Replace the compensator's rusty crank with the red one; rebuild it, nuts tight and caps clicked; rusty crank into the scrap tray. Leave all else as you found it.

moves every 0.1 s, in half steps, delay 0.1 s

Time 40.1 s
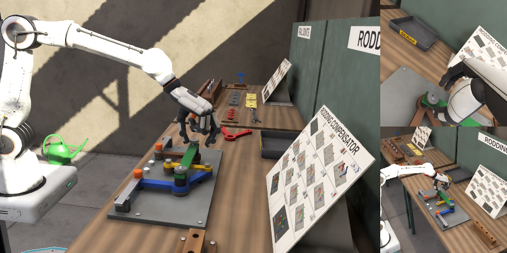C519 R502596509502600500598498481056t521529676i534605678m509605678r486557594l470556585e367509502

hold
R499498498
hold
Rt500504501i500494500m500494500
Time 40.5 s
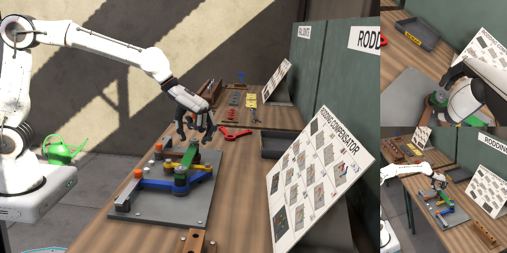C519 R501596511501600500598499480056t521528676i534605678m509605678r486557594l470556585e367509502

hold
Rt500505500i500494500m500494500
Rt500506500i500494500m500494500
Rt500506500i500494500m500494500
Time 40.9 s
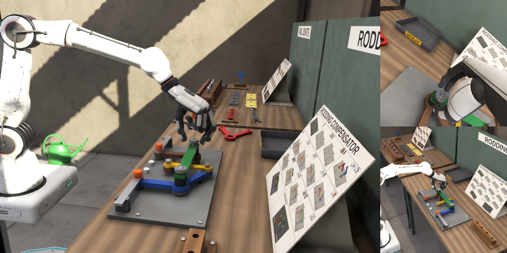C519 R501596511501600500598499481046t521532677i534599678m509599678r486557594l470556585e367509502

Rt500505500i500494500m500494500
Rt500505500i500494500m500494500
Rt500506500i500494500m500494500
Rt500506500i500494500m500499500
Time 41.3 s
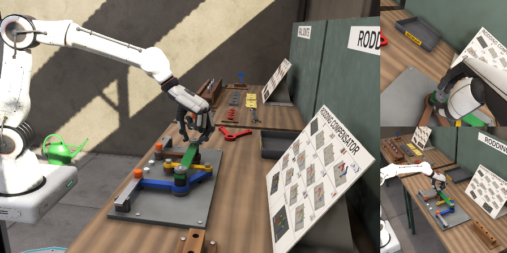C519 R501596511501600500598499481032t522539677i534592678m509592678r486557594l470556585e367509502

Rt500502499i500498499m500498499
Rt500508497i499496498m499494497r500500498l500500498
Rt501514495i499493497m499491496r500500496l500500496
Rt501513496i499493498r500500496l501500496
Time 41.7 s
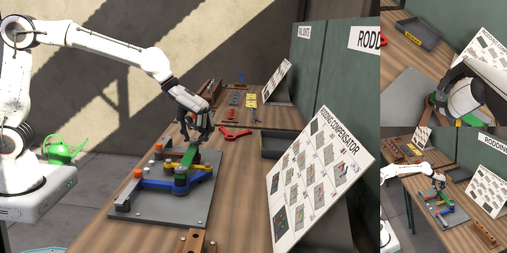C519 R501596511501600500598499481028t522541677i534589678m509591678r486557593l470556584e367509502

Rt501512497r500500496l501501496
Rm500493498r500500496l501501496
Rr500500496
Rr500501496l500501497
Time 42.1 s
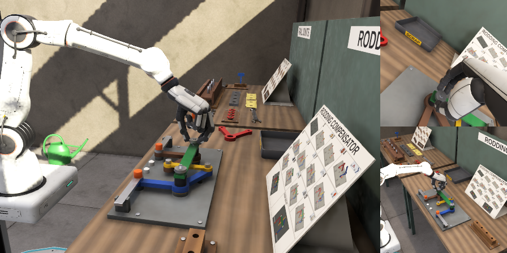C519 R501596511501600500598499481026t522542676i534589678m509590678r486557588l470557579e367509502

Rr499501496l500501497
hold
Rt500512497r499501496l500501497
hold
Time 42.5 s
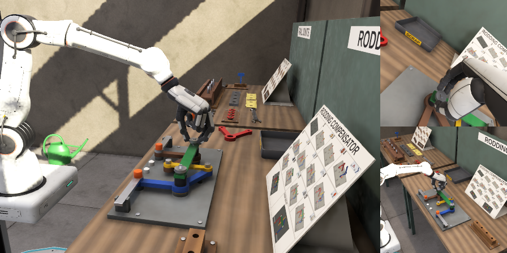C519 R501596511501600500598499481026t522542676i534589678m509591678r486558583l470558575e367509502

hold
Rm500492497r500502498l500501499
hold
hold
hold
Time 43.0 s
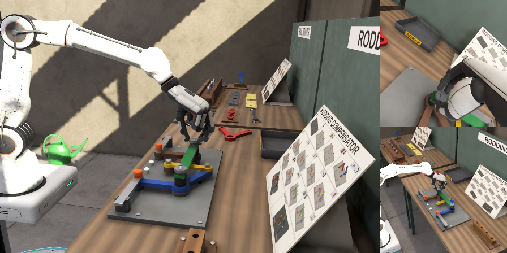C519 R501596511501600500598499481026t521542676i534588678m509591678r486560579l469560572e367509502

R497492500
R497480500
R497468500
R497460500
R513458512
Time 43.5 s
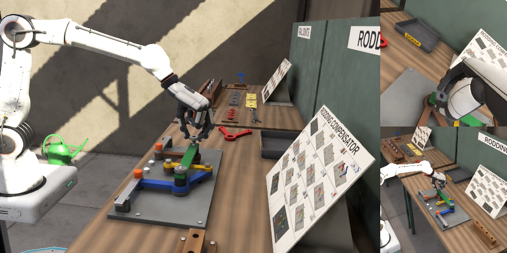C519 R501592511501600500598499481026t521542676i534588678m509591678r486560579l469560572e367509502

R538462536t501514497i499493498r500501500
R559480557t501516496i498492498m500491497
R570492567t502518495m499490496
R568516565
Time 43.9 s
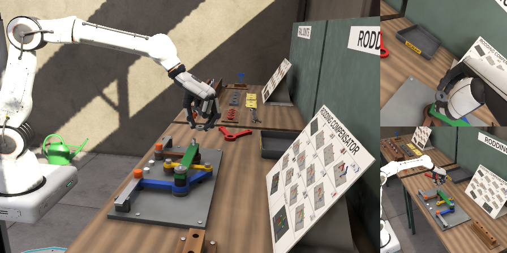C519 R509585518501600500598499480026t521542676i534588678m509590678r486561580l469560572e374511504

R561544556
R542570540i499491497
R522584520
R506584508
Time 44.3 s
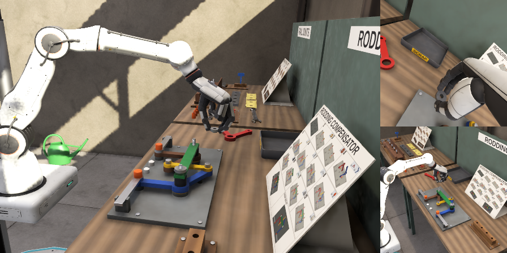C519 R523596531500600499598500481025t522542676i533588678m508590678r486561580l469560572e391519510

R498576501
R496562498502500499500
R497542497
R497520497
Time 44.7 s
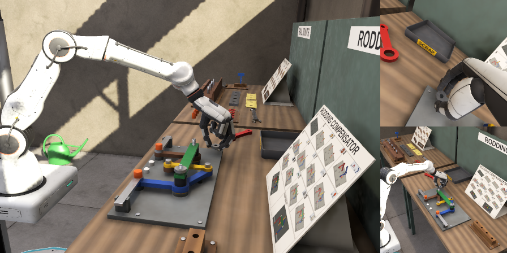C519 R523611532500600500598500481025t522542676i534588678m508590678r486561580l469560572e393520510

R497506497
Rt500512497i499494498m501493497r499501499
hold
hold
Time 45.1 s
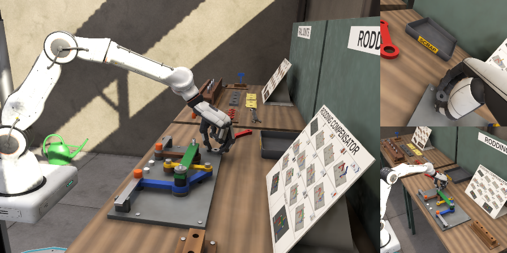C519 R523614532500600500598500481026t522542676i534588678m509590678r486561579l469560572e394521510

Rm499493498
hold
R497496497
hold
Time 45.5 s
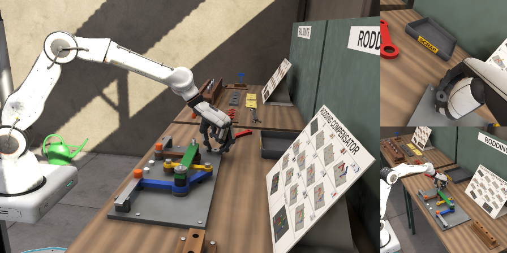C519 R523614532500600500598500481026t521542676i534588678m509590678r485561579l469560572e393521510

hold
hold
Rt500506499i499497500m500496499
Rt499500500i500499500m500499500
Rt500499500i500501500m500501500
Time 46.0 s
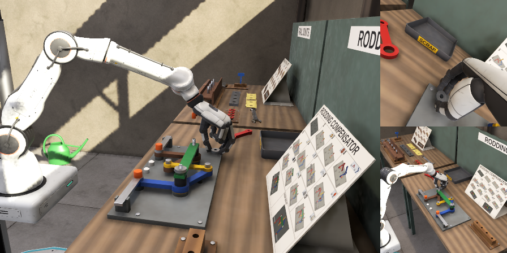C519 R523614532500600500598500481027t521541677i534588678m509590678r485561579l469560572e393521510

R499492498t500499500i500502500m500502500
R497472500t500499500i500503500m500503500
R497448497t500498500i500503500m500503500
R496426495t500493500i500509500m500508500r500498505l501497503
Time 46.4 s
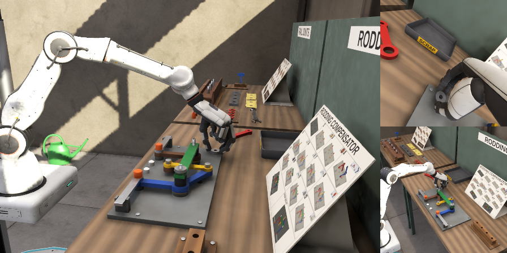C519 R523612532500600500598500481030t521540677i534590678m509592679r485561579l469560572e393520510

R494414490500502500500l500498504
R488410473500506500500i500506500m500505499r500497510l501497508
R480418454500512500500r500499506l501499505
R469446432500518500500i500501500r500500505
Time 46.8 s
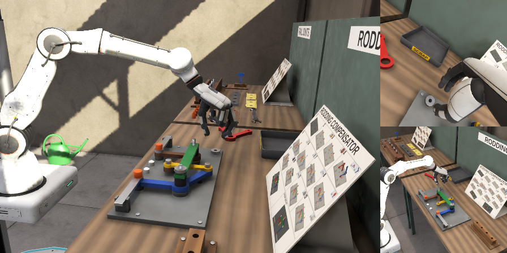C519 R522594529501600500598499478045t521533677i534599678m509600678r485559585l469557577e388518509

R462474415498522501500r500500503l501500502
R457492406498524501500r500500503l501500502
R455496404497524500500r500500503l500500502
R455500404497526500500r500499502l500500502
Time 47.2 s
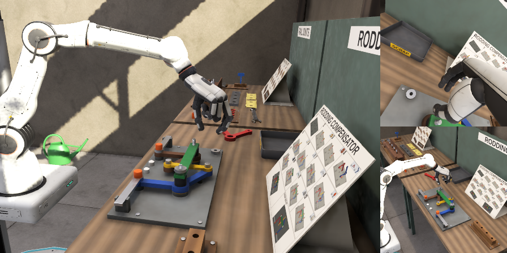C519 R515587512501600500593499463046t521533677i534600678m509601678r486558591l469556582e380513505

R457500406498526501500l501500502
R457500406498524501500r500499501
R455500404497524500500l501499501
R457500406497526500500
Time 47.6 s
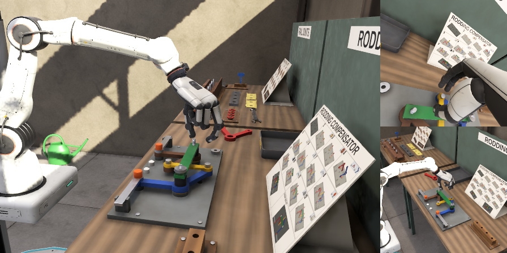C519 R506587492502600500585498447046t521533677i534600678m509601678r486557593l470556584e372511501

R457500406498526501500
R457502403498526501500
R458502407497524500500
R459514414497522500500
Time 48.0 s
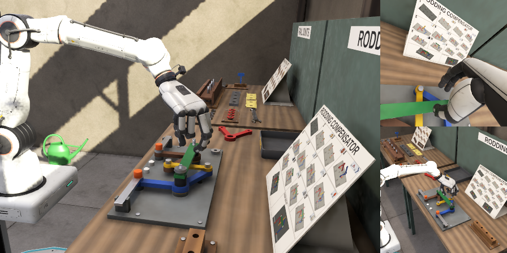C519 R497587471502600499573498431046t521533677i534600678m509601678r486557594l470555584e366509498

R466522426497520500500
R481526456
R493522485498504501500
R497514500
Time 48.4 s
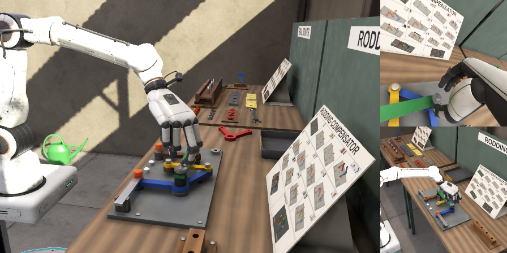C519 R490591456503600499563497422046t521533677i534600678m509601678r486557594l470555584e365509497

hold
hold
hold
R499514498t500505500i500495500m500496500
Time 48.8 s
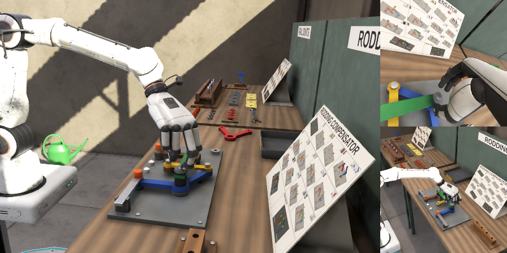C519 R490593456502600498563497422046t521533677i534600678m509601678r486557594l470555584e365509497

R499526498
R497524500t500505500i500495500m500496500
R497512500t500504500i500495500m500496500
R498504501t500504500i500495500m500496500
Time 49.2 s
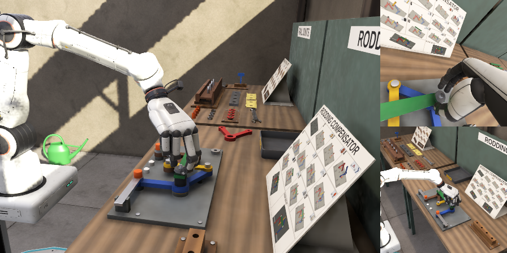C519 R490597456502600498563497422037t521538677i534595678m509597678r486557594l470555584e366509497

Rt500504500i500495500m500496500
Rt500504500i500495500m500496500
Rt500499500i500499500m500496500
Rm500495500
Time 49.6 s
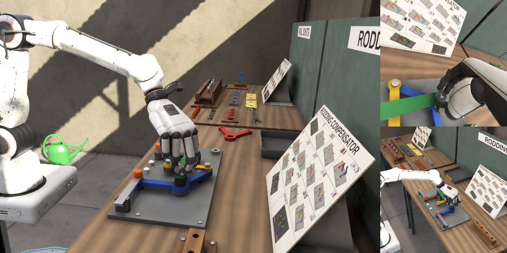C519 R491597456502600498563497422030t521540677i534591679m509591678r486557594l470555584e366509497

Rt502517495i498490497m500494497r500500498l500501499
R497500500t503534489i497482494m500487494r500500496l501501497
R497500500500498500500t505546481i496476491m499480490r500500496l501501496
R499498498499488498500t504538486i497480493m499483493r500500496l501501496
R499498498500476500500t503531490i497483495m499487495r500500496l501501496
R496498498500462500500t503533488i497482494m500486494r500501496
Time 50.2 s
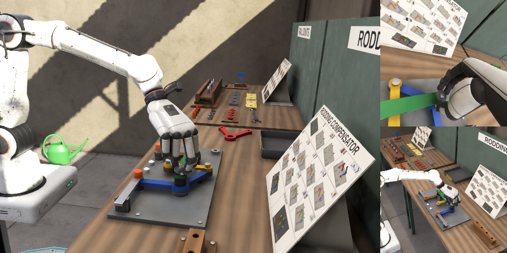C519 R491598456503600498566497425025t521543676i534589678m508589677r486557589l470556580e365509497

R496500498500452500500t504539485i497479493m500484493r500501496l500501497
R496500498502452499500t505543482i497476491m500481491r500501496l500501497
R497498497502456499500r500501496l500501497
R497498497502458499500r500501496l500501497
